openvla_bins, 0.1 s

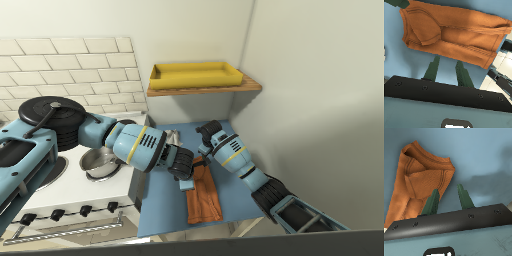R 82 147 695, 0 67 74, 65 -57 51, 41. L -12 229 556, 10 60 80, 13 79 -61, 37. Base. Head -3 40. Camera 1449, 0 -76 -64

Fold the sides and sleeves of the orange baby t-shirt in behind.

128 127 129 127 122 123 95 128 125 132 127 127 128 87 128 128 128 128 128
